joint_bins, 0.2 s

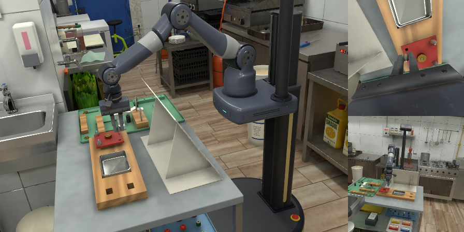R joints -11 59 55 0 66 -79, 643 113 966, 0 0 -100, 100 0 0, 17. Torso joints 585. Base. Camera 713 1295 1556, -22 -87 -43, -95 28 -8

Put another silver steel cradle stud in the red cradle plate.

127 132 125 128 127 126 24 128 128 128 128
